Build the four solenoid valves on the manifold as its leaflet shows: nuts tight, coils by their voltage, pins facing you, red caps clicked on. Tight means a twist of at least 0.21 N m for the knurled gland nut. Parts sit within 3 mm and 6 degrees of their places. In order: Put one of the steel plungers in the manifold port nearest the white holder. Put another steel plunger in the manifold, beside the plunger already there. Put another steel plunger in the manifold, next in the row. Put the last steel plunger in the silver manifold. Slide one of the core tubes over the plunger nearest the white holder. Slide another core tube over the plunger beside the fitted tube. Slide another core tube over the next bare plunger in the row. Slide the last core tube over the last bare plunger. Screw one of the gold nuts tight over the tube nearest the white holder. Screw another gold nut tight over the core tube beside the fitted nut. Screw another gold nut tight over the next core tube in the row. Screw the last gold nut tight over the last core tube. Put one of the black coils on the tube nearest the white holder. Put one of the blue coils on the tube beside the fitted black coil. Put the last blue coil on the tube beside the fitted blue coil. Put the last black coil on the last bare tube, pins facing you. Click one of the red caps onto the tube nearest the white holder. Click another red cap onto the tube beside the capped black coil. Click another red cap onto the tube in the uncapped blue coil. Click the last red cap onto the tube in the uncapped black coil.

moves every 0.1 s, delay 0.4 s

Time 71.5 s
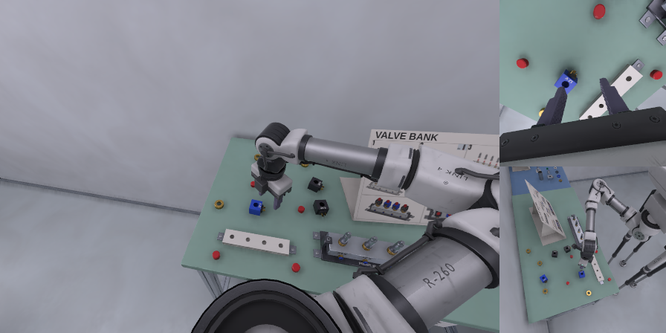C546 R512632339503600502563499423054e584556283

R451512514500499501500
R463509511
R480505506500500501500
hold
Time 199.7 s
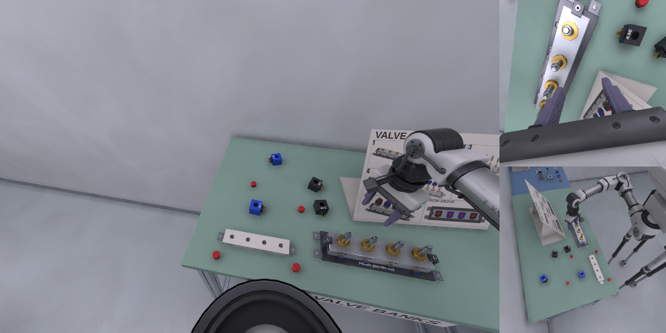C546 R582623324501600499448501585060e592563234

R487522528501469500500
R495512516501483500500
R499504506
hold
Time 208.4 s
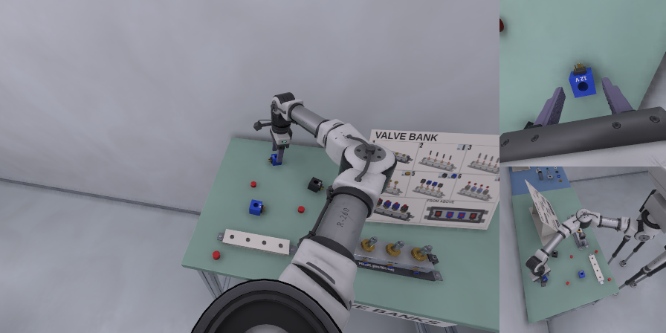C546 R528647404500600500483500599060e558575320

R500500500500500500468
hold
hold
hold
hold
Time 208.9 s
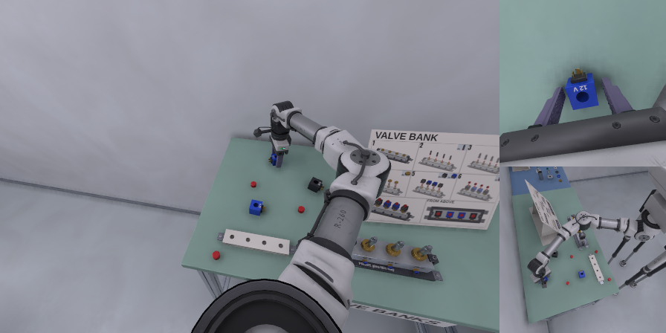C546 R528652404500600500483500599060e558579320

hold
hold
hold
R504483491500496500500
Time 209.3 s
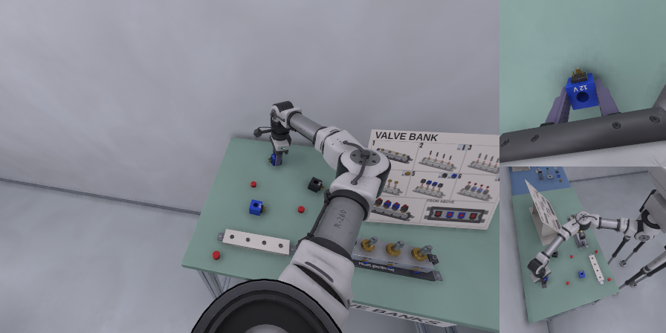C546 R528652404500600500483500599038e558579320

R509466480500491500500
R516461464500484500500e534479468
R521468450500479501500
R525474443499477501500
R526476441499477500500
R526478440500478500500
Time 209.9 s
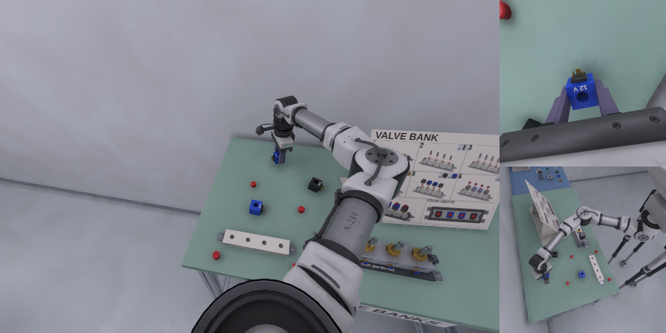C546 R531644399501600501474500597038e562575317

R528480439500479500500
R530481440499480501500
R531482441499480500500
R533484442499480500500e515496436
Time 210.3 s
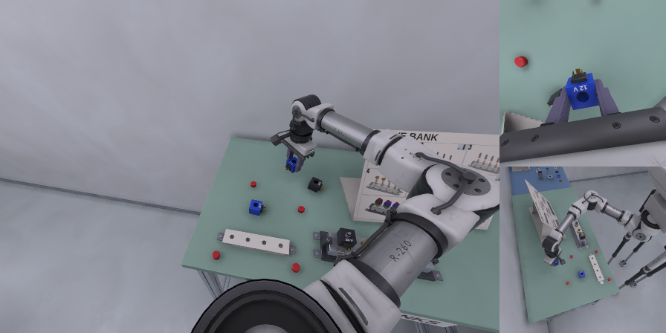C546 R541633374501600501444500583038e579567297

R536485443499480500500e511500434
R539487444499480501500
R540491445500481500500
R541497445500481500500
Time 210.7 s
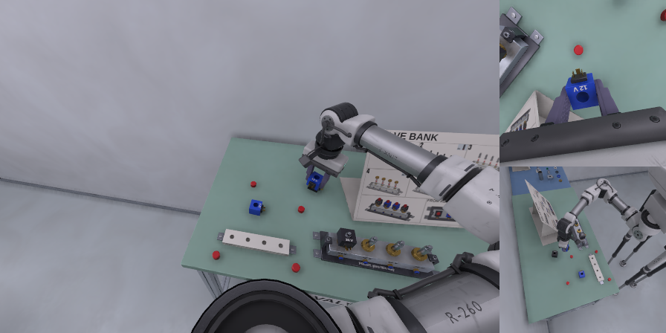C546 R553625349501600501422500563038e590562270

R540502447499481500500
R533507455499485500500
R524510466500489500500
R513507481500494500500
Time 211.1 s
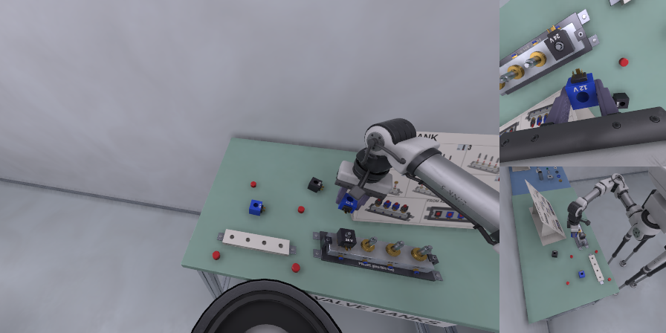C546 R570621326500600501408500539038e592563242

hold
hold
hold
R500507500
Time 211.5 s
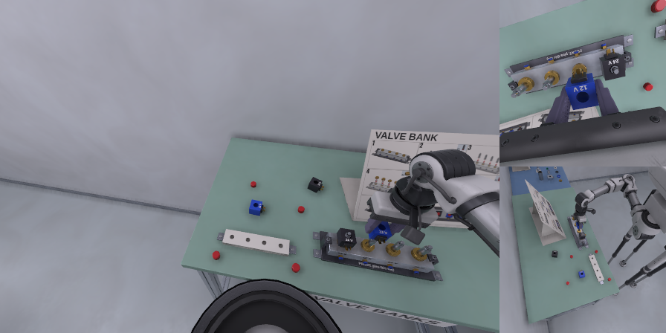C546 R582624309500600500402500519038e589567220

R500514500
R500517501
R500514501
R500508500
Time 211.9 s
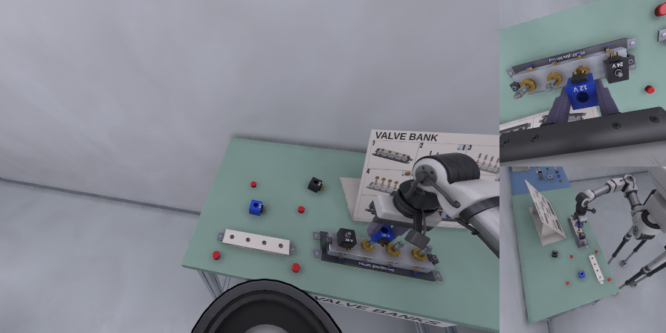C546 R583625308500600500402500519038e588568218

R500503500
hold
hold
R500507500
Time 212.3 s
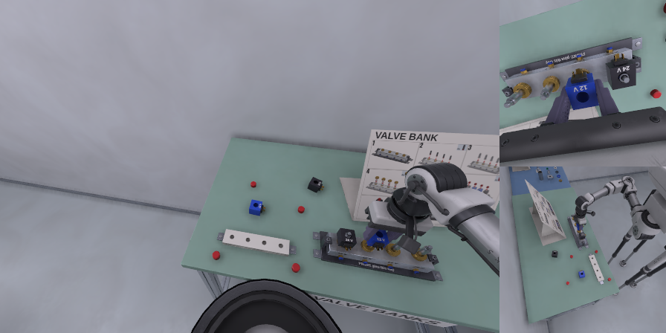C546 R583631308500600500402500519038e589571218

R500514500
R500517500
R500515500500500500512
R500509500
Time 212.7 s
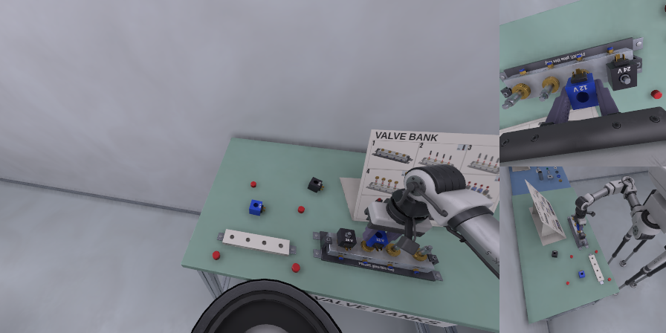C546 R583632308500600500402500519038e589571218

hold
hold
hold
hold
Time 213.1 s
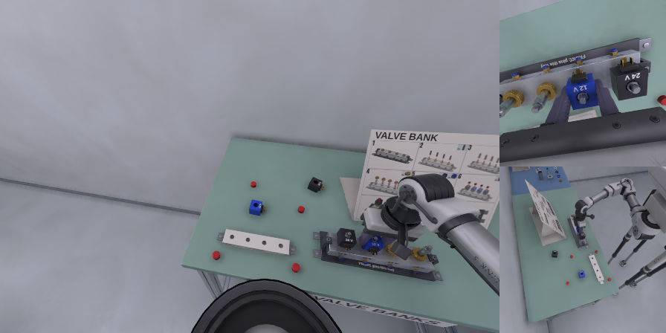C546 R583639308500600500402500519038e589574218

R500484500
R498468501500498500510e499486500
R488462506500491500500e501486508
R475466514500483500500
R459480523500473500500
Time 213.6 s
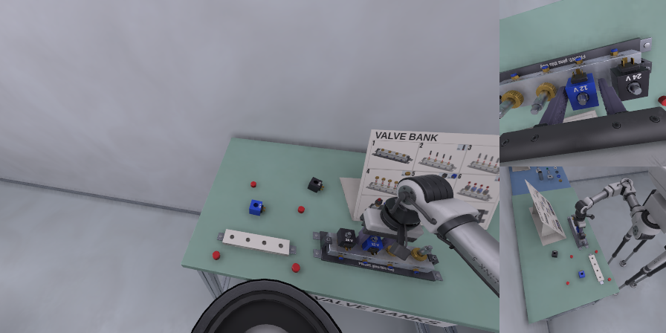C546 R583639308500600500402500519050e589575218

R447494529500466500500
R440506530500465500500
R439512529500466500500
R439515528500467500500
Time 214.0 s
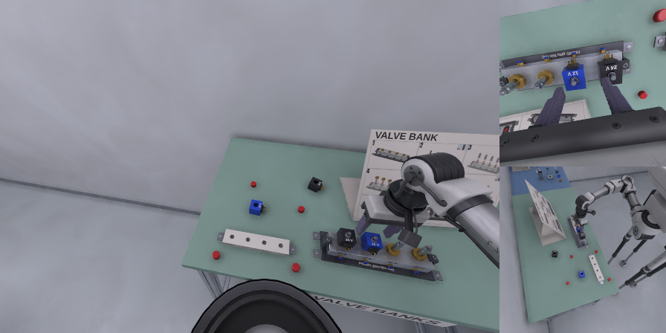C546 R577625311500600500400500506060e590569222

R439515528500469500500
R439516528500469501500
R439516527500469501500e488513568
R439517526500469501500
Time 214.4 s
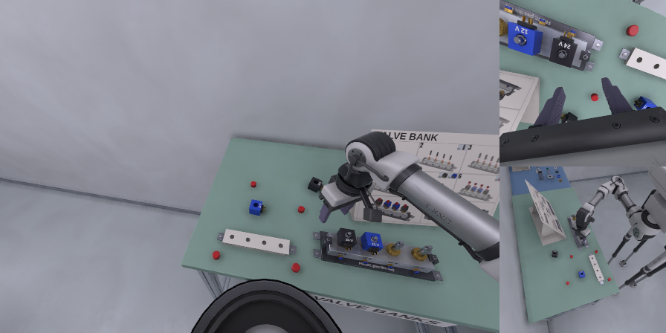C546 R554626323501600500409500458060e593568242

R441517525501470501500
R450515521501474500500
R462511516500481500500
R479506509500490500500
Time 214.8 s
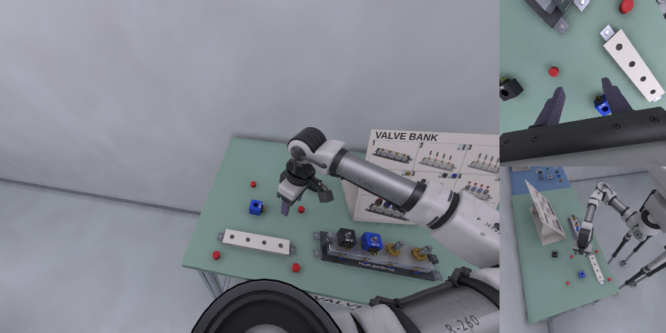C546 R528632335500600499438500421060e591572271

R493502504
R500500501501499501500
hold
hold
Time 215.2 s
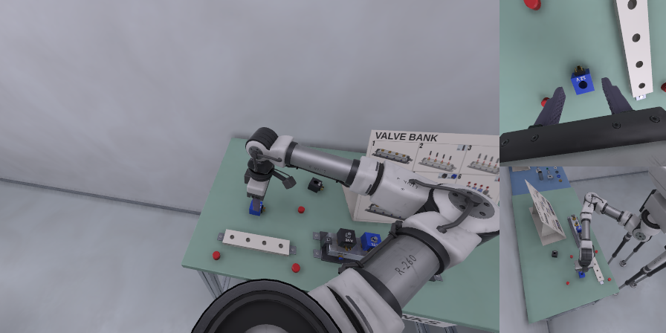C546 R507639344501600499472499404060e581575294

R502514499
R503529499
R502534499
R501529500
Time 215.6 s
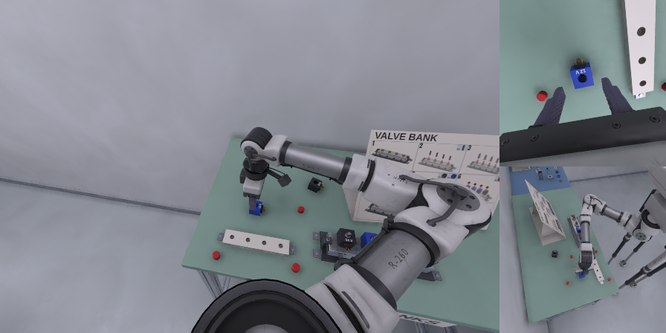C546 R505639345500600500476500403060e580576296

R500517500
hold
hold
R501500499500500500468
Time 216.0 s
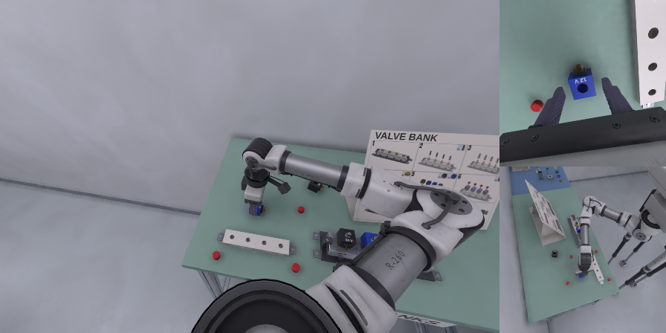C546 R505649344500600500475500403060e581580295

hold
R500500500
hold
hold
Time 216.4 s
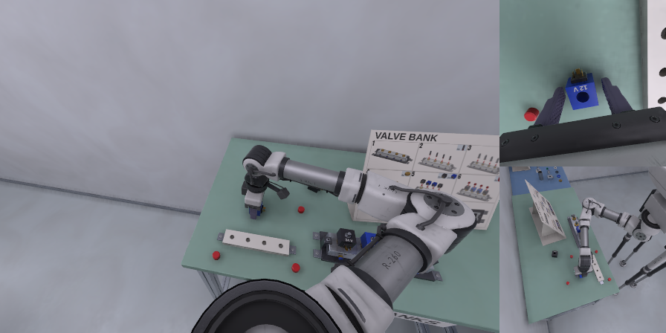C546 R505653344500600500475500403060e581582295

hold
hold
hold
R508483498500505500500
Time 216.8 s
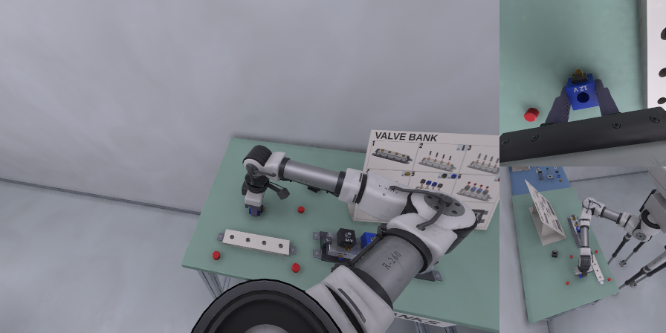C546 R506653344500600500475500403038e581582295

R518467494500511500500
R533461488500519500500e518483465
R546465483500525500500
R554470481499528500500
R556472480499528500500
R556475480500527500500
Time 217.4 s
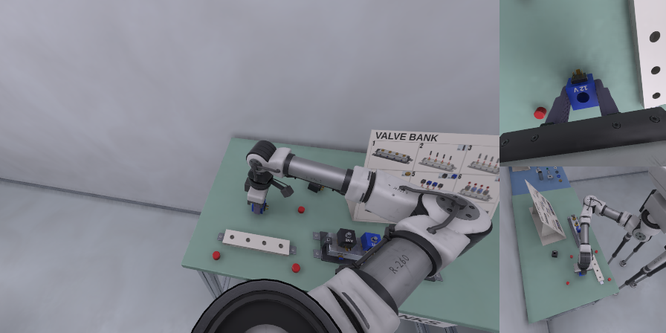C546 R509646343500600500468500405037e583579291

R556476479500526499500
R557477479499525499500
R557478479499525500500
R557481477500524500500e498495452
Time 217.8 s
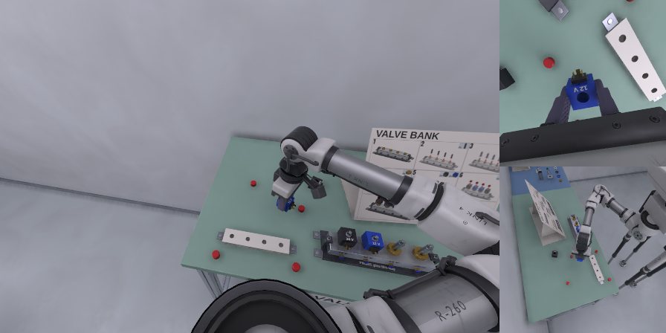C546 R530632336500600500435500424037e591571269

R558484475500524500500e496497454
R558490474500524500500e494499456
R557496473500525500500
R556504471499524499500
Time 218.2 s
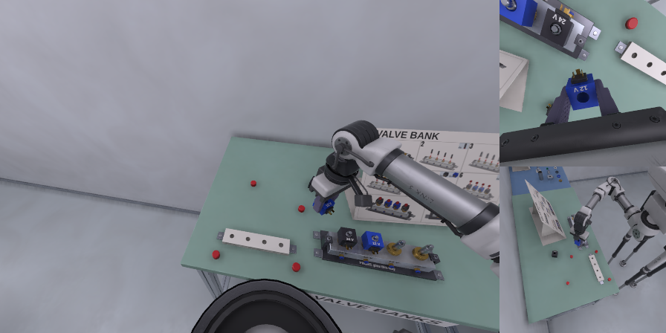C546 R554622327500600500411500454037e593566245

R553510471499523499500
R543514476500519499500
R532514482500514499500
R517509490500507500500
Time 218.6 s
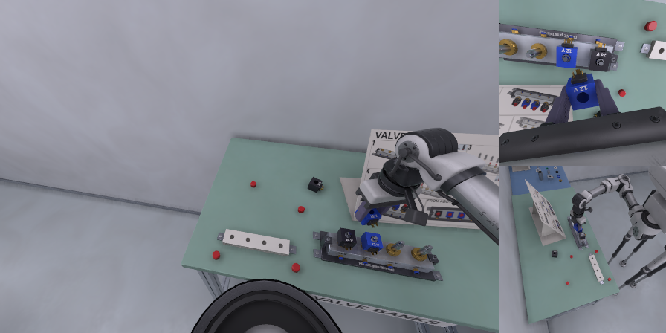C546 R579618316499600500401499488037e591567226

hold
R500500500
hold
R500501500
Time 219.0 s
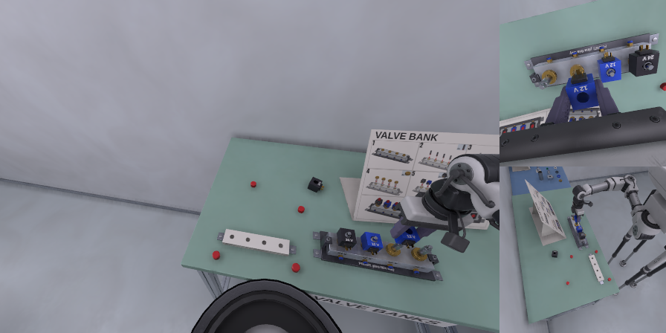C546 R597624306500600500401500517037e588569216

R500506501
R500512501
R500516501
R500515501
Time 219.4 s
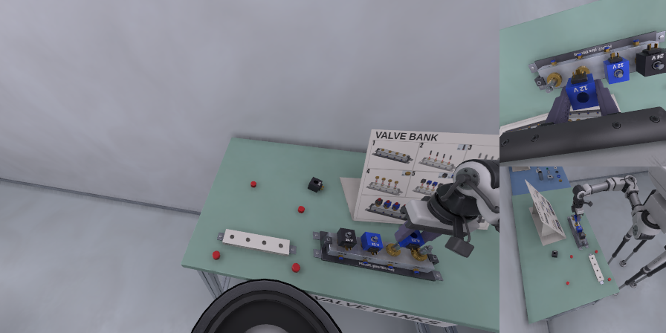C546 R599625305500600500402500518037e588569215

R500509500
hold
hold
R500499500
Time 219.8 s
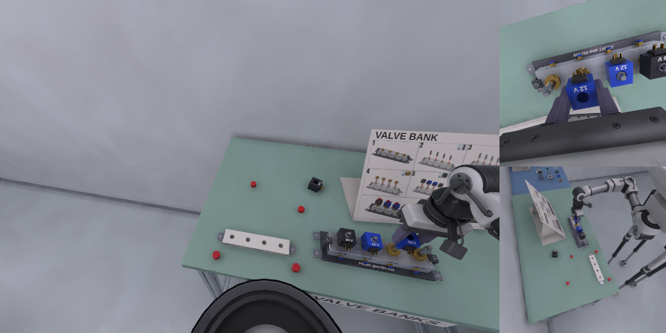C546 R599629305500600500402500518037e588571216

R500500500
R500507500
R500514500
R500517500
R500515501500500500512
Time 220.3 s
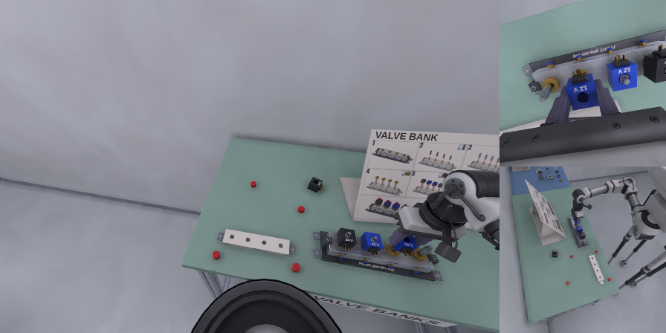C546 R599631305500600500402500518037e588573216

R500509500
hold
hold
hold
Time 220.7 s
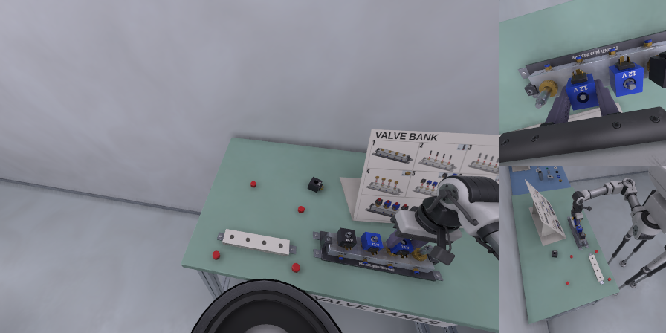C546 R599636305500600500402500518037e588575216

hold
hold
hold
R500484500
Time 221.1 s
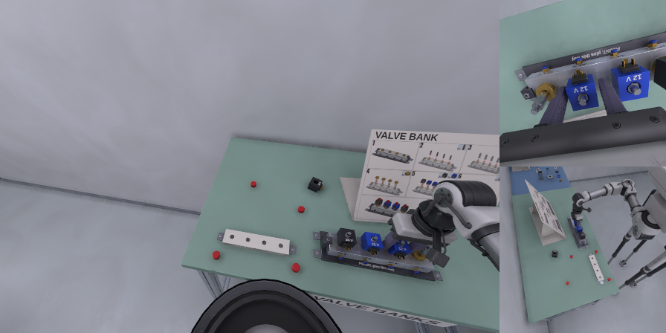C546 R599639305500600500402500518049e588576216

R498469501500499500510
R492461507500494500500
R482464517500488500500
R468476529500480500500e508492528
R456490538500474500500
R450500543500472500500
